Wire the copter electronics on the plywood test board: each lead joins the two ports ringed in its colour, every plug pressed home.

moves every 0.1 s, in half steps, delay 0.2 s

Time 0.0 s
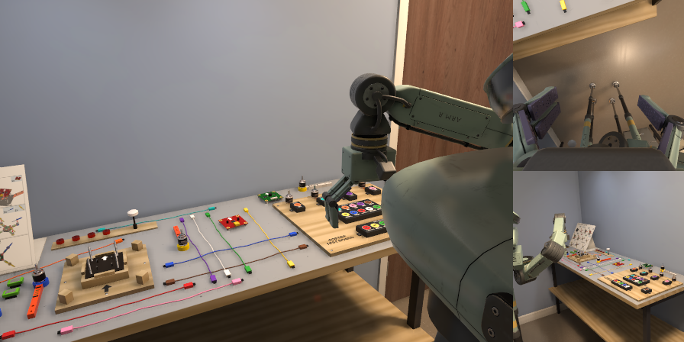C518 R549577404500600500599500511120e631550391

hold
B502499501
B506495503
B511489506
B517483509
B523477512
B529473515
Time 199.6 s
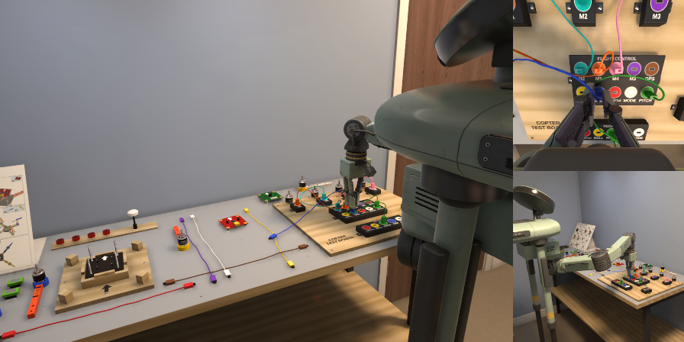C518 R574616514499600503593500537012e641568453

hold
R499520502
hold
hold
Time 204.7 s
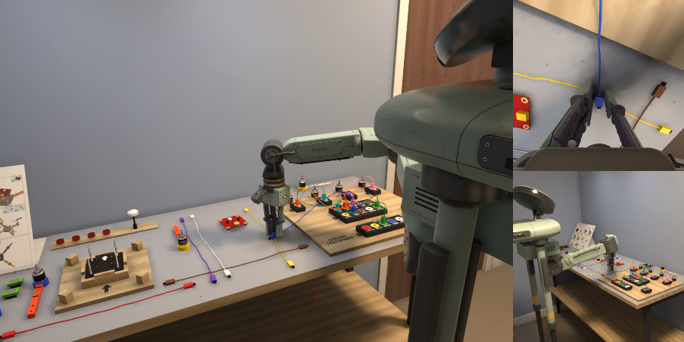C518 R508627492500600500567500426019e596558474

hold
R500500500500500500491
hold
hold
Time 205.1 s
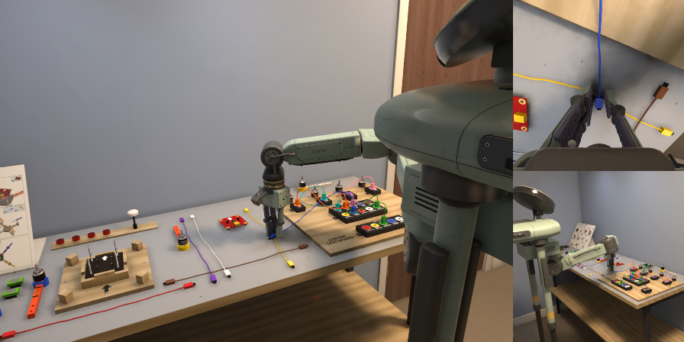C518 R508627492500600500567500426018e596559474

hold
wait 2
R500482500
R502462501
R515436503503494499500e515484491
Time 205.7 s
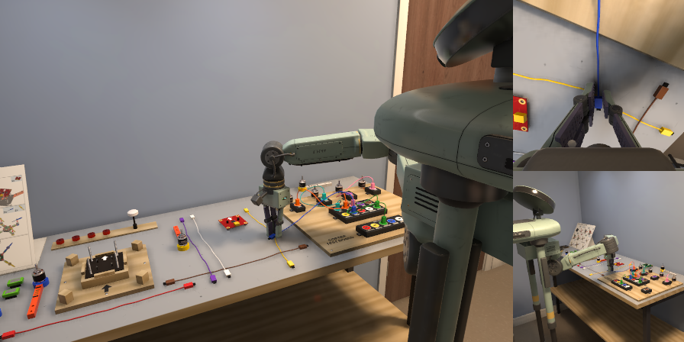C518 R508627492500600500567500426013e596558474

R534418506508484498500e531490489
R571414513517468492500e556478477
R605420518523454486500
R629428522525442483500
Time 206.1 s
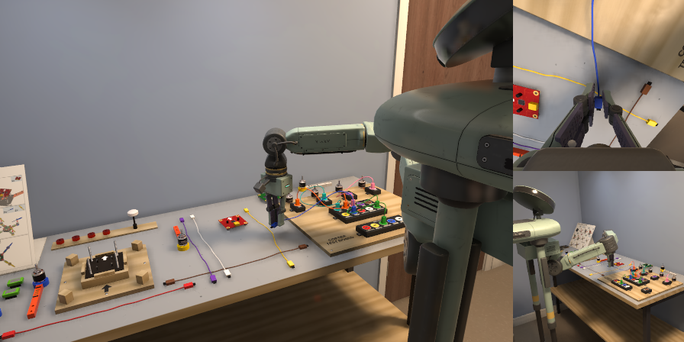C518 R513613493501600504572502431013e603554471

R638440523527438484500
R646462526529438488500
R650484526530438494500
R653500526533438497500
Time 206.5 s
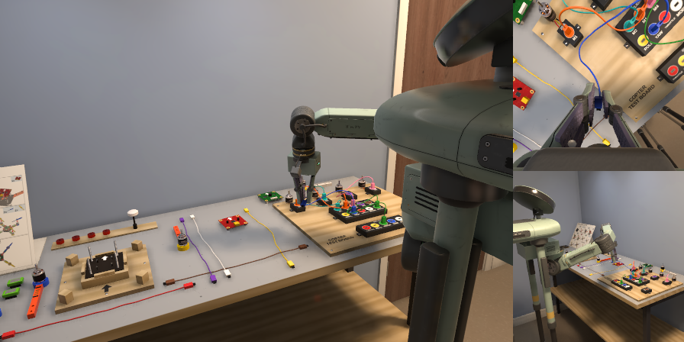C518 R539599497505597525594504466013e627551457

R654506527535440497500
R644516525534446496500e619592353
R635528524532450495500e593602353
R608548518525462498500e560604379
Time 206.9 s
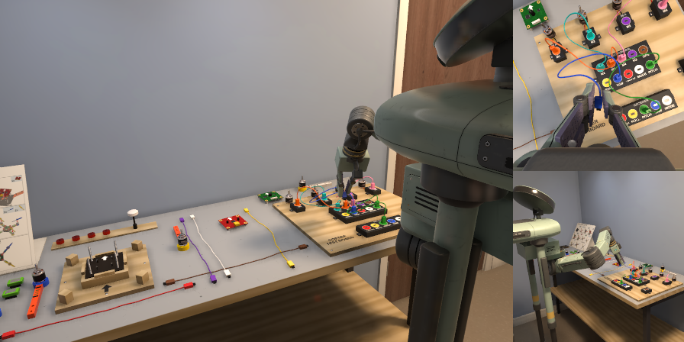C518 R571599503491588547599505510013e657568430

R586564515517472499500
R551556509510484499500
R533542505506492499500
R516522501503496499500
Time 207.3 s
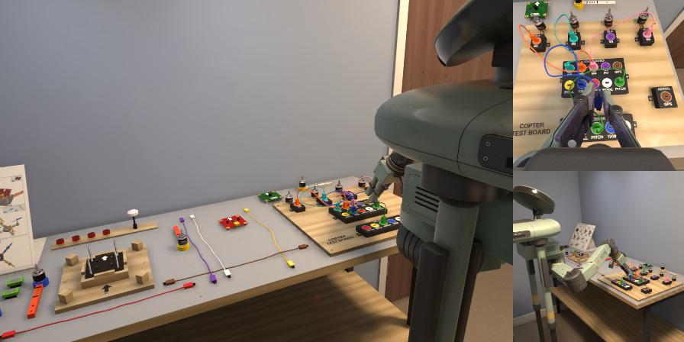C518 R591609506479580556594501535013e666588410

hold
hold
hold
R499522502
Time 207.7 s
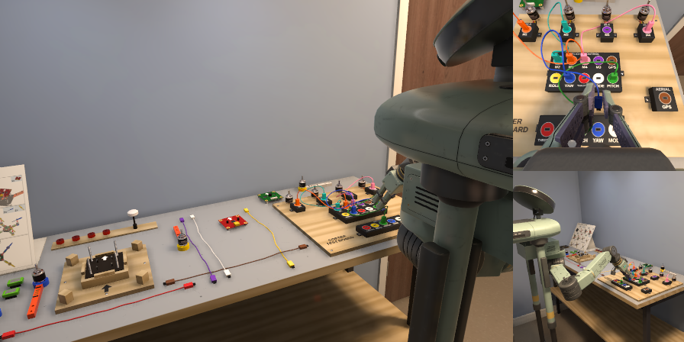C518 R594613506477579557593500537013e667591407

R499544502
R500542500
R501526498
R503506492
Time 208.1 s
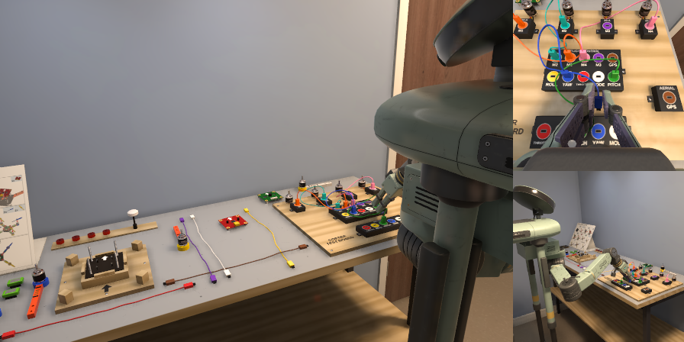C518 R594619507477579557593500537013e667594407

R505494489
R506486487496500499500
R506484487489500495500
R504490491470500488500
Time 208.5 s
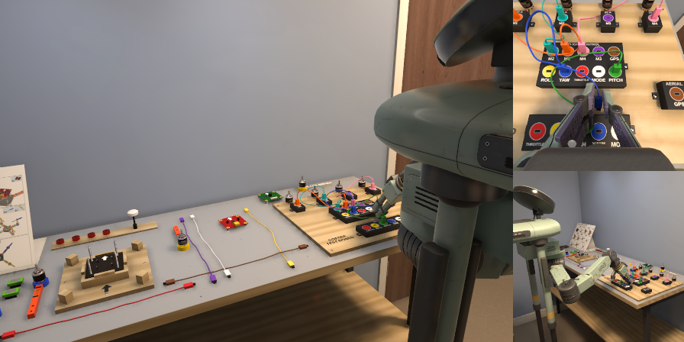C518 R595620505477579557593500537013e667594405

R503496492448500481500
R502502494434500473500
R501504496430500471500
R498502499444500476500
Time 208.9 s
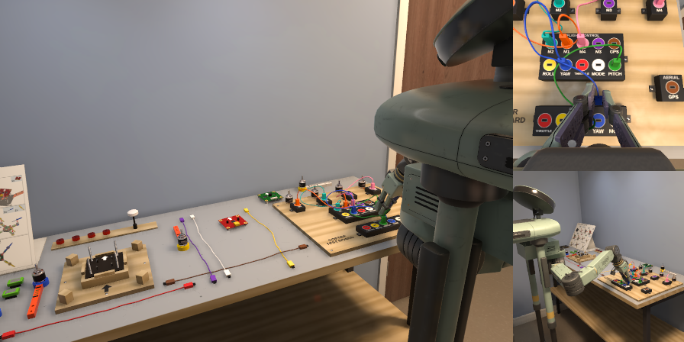C518 R596618503485593535593501537013e663578420

R500500500465500484500
R500500500484500492500
R500498500494500498493
R500488500498500499494
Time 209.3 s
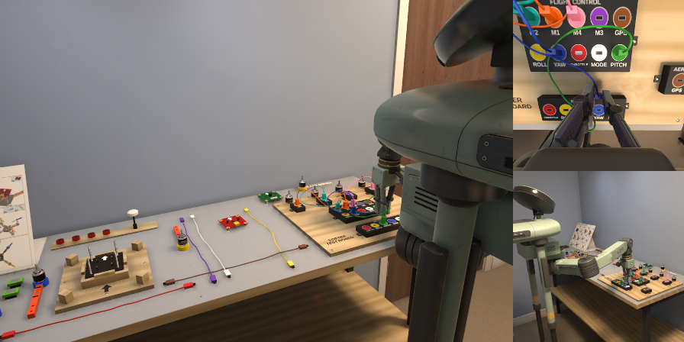C518 R596619503500600501593500537013e655568435

R501478503500500500494
R501476498
R503482492
R506488483
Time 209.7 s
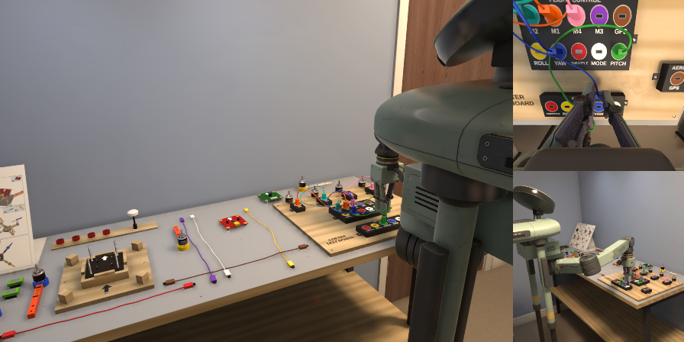C518 R596616503500600500593500537012e654567436

R509494479
R508498484
R503500492
R502500497
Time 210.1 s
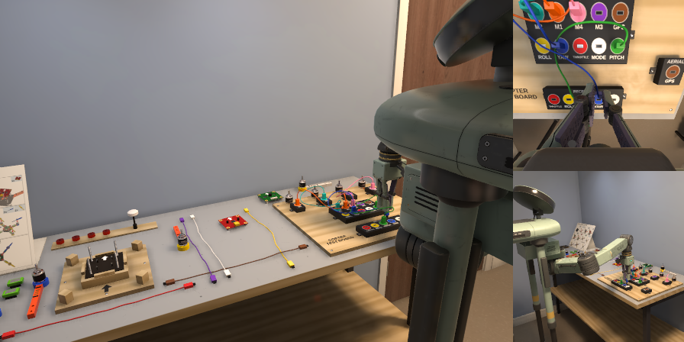C518 R597614500500600500593500537012e656566432

hold
R501500498
hold
hold
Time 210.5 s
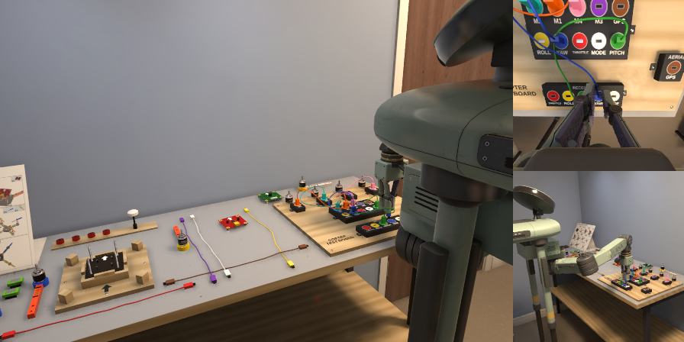C518 R597613499500600500593500537012e656566432

R501500498509500504500
R503498495517500506500
R504498493519500508500
R503498495514500507500
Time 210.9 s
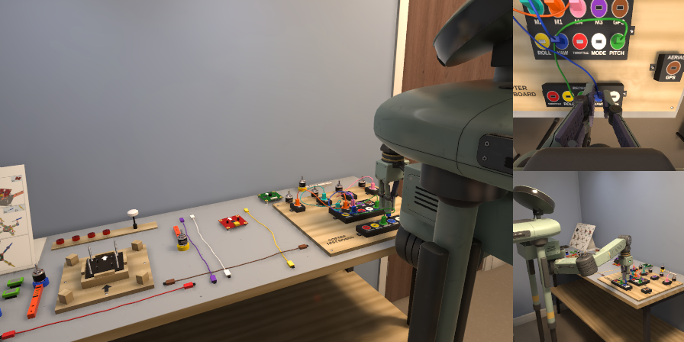C518 R597614499498600506593500537012e658567428

hold
R500500500503500502500
R500502500503500499500
hold
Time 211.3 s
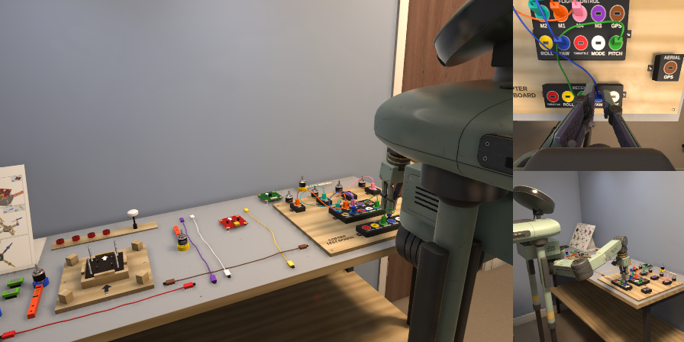C518 R598613498494599513593500537012e660570424

hold
hold
hold
R503502488502500501500
R507504478
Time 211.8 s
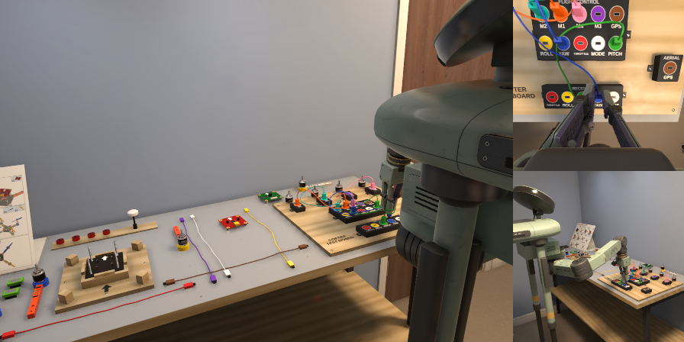C518 R598614498495599514593500537012e661570424

R506506483
R503506495
R499508502
R498508503
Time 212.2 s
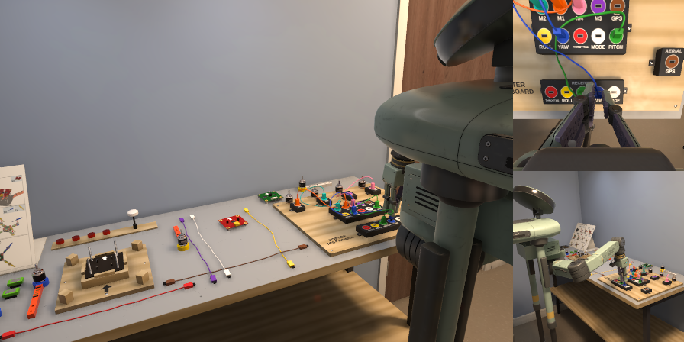C518 R599614495494599515593500537012e662571420

R498514503
R499520502
R500524500
R500526500
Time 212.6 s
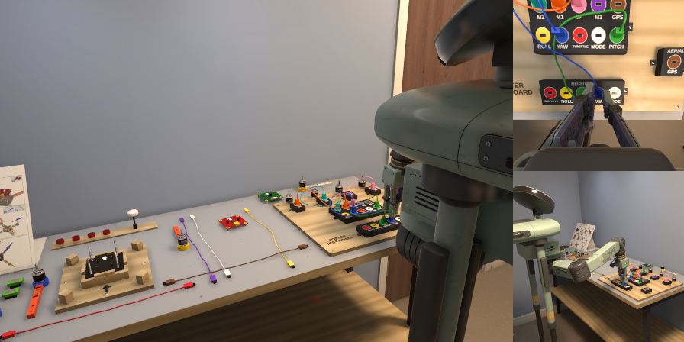C518 R599616495495599514593500537012e662571421

hold
hold
hold
hold
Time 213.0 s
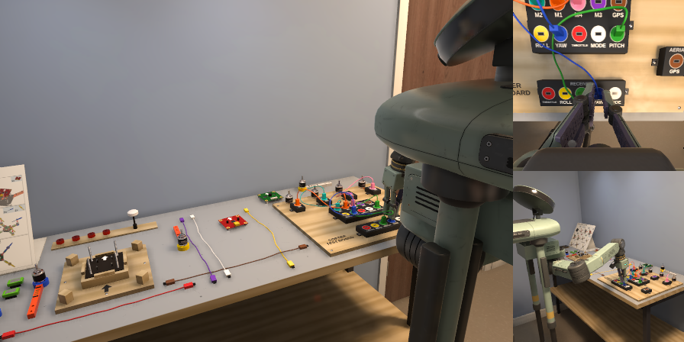C518 R599616495494599515593500537012e662572420

R499510502
R500502500
R500500500
R500498500
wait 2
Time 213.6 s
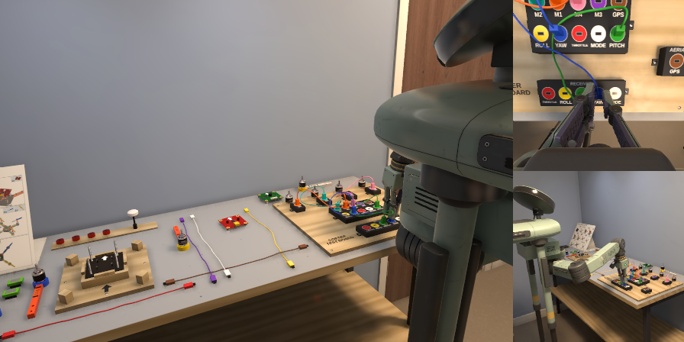C518 R599616495494599514593500537012e662572420

R500498500500500500510
R500498500500500500507
hold
hold
hold
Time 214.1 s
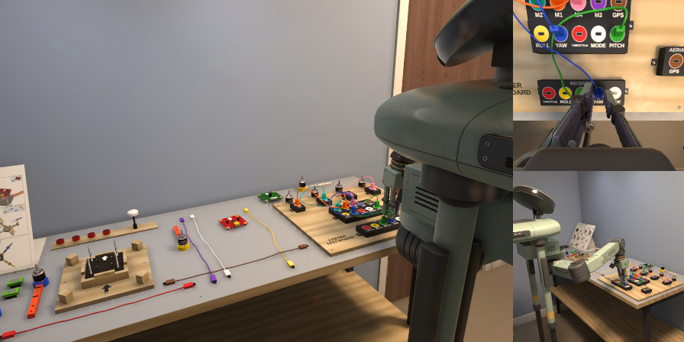C518 R599616495494599514593500537019e662572420

hold
R500482500
R498460499
R491432496
R478416493
R444428480498500499500
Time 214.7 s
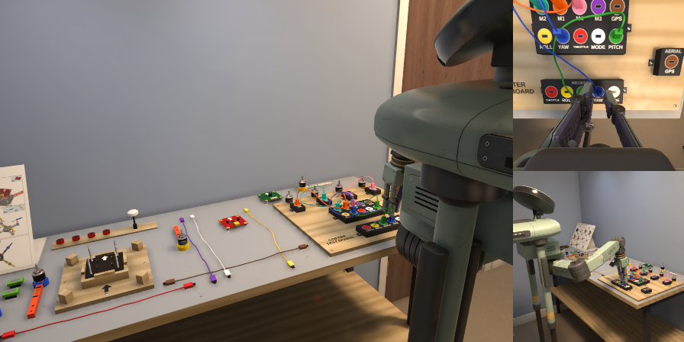C518 R599611495494599514593500537019e661568421

R408456466496500499500
R377480454
R362492448496498499500
R359498446494498498500e436450573
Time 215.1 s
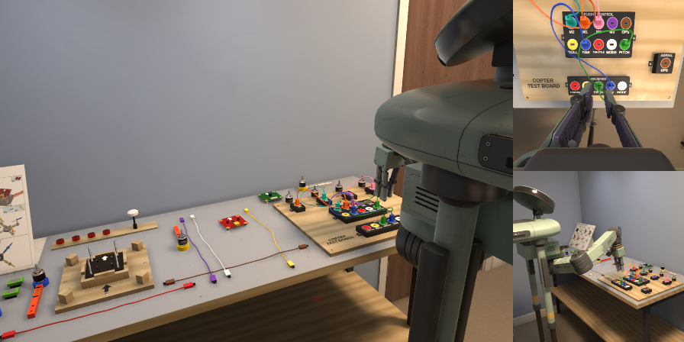C518 R585598490495599513593500537019e655558429

R354498445e420452582
R355500444496500499500e411480597
R354500443496500499500e397490603
R356500447494500498500e383500603
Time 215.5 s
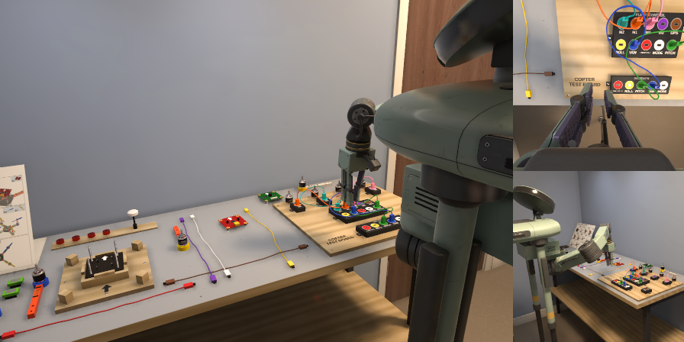C518 R556597479497599510593499538019e640550446

R356498447e369494591
R360508447494498501500e365512582
R368516450494498501500e368510564
R379530455e375506545
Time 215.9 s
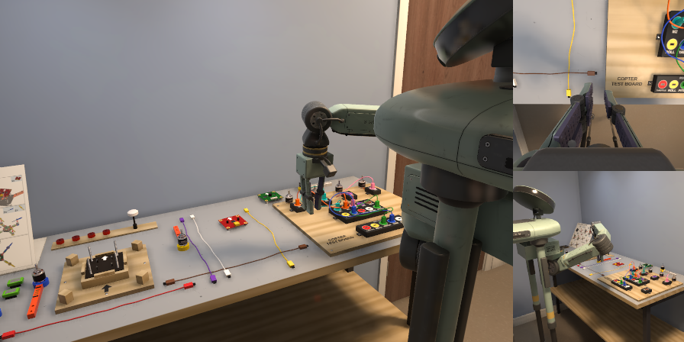C518 R526597468498600507592499538019e613549465

R384538458497500501500e375526542
R389546458497500501500e379538536
R389548461496500499500
R390548460
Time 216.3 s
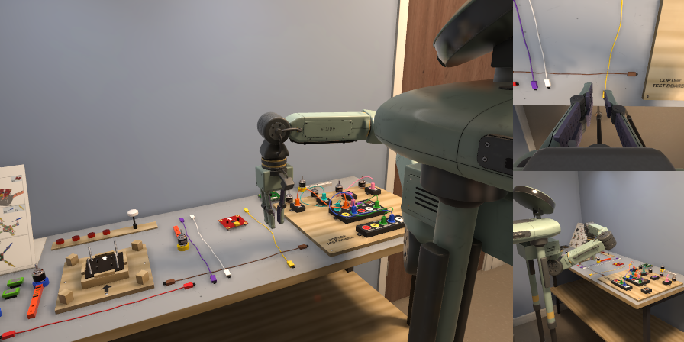C518 R501603458499600504592499539019e586554474

R390546460497498501500
R390546460497498501500
R397544464
R422534473499500502500
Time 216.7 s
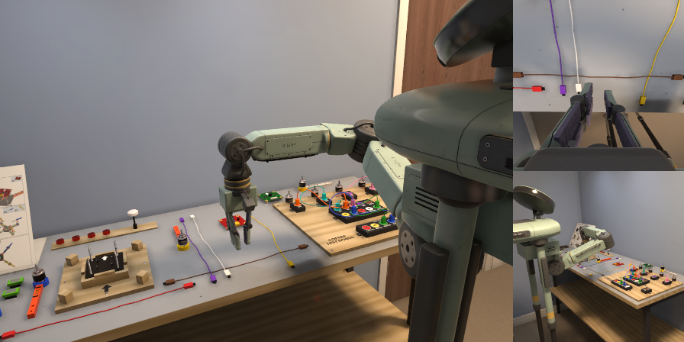C518 R478613449501600501592499539019e561557474

R450522484499500502500
R474512495
R488506500499500502500
hold
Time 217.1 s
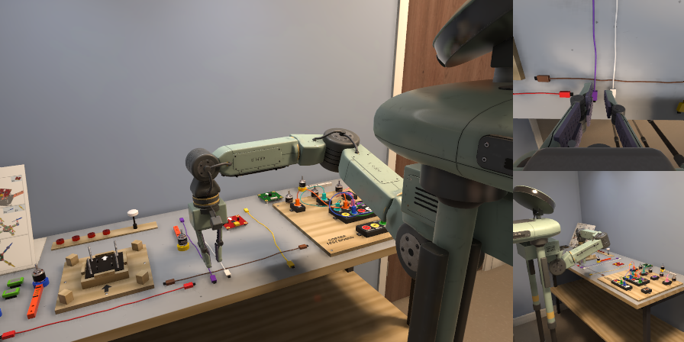C518 R464619444501600500592499539019e549560471

hold
hold
hold
R503516495500506500500
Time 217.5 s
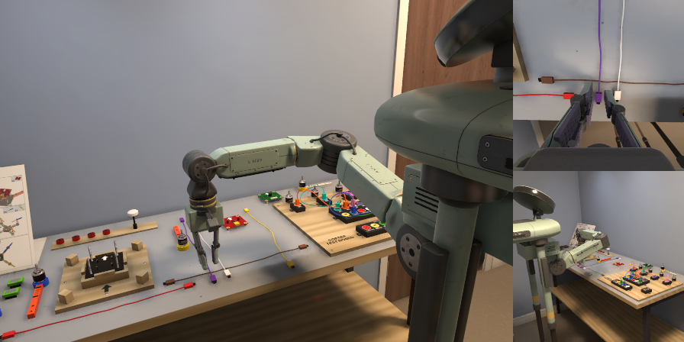C518 R463619444500600500592500539019e549560472

R507530490500512500500
R507536493500510500500
R505530496
R501522498
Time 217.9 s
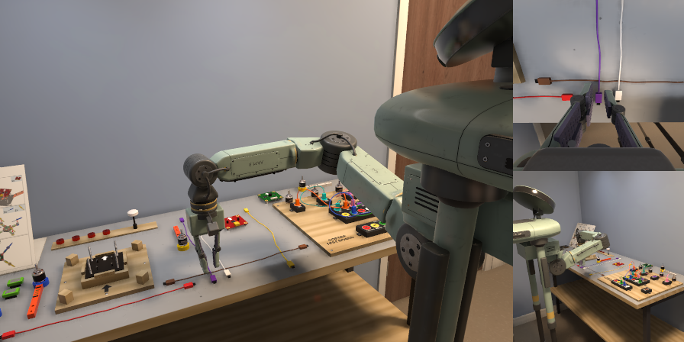C518 R464623442500600500594500535019e549562472

R501514498
hold
R500502500
hold
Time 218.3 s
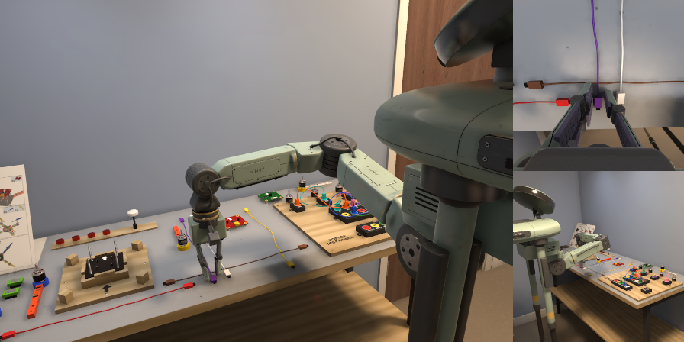C518 R465627442500600500594500534019e549564473

R500500500500500500491
R500500500
hold
hold
hold
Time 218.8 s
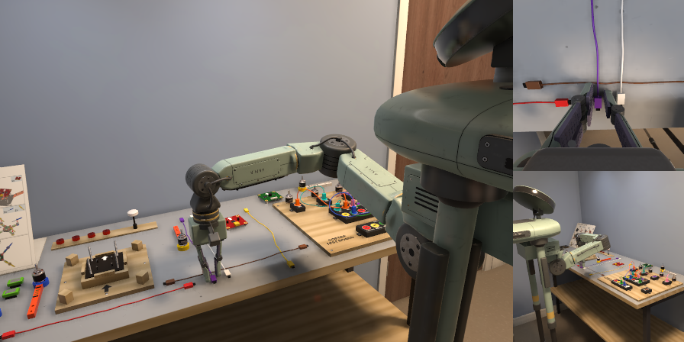C518 R464627442500600500594500534013e549564473

hold
R500486500
R500468500
R503438502501500503500
R509414504502500504500
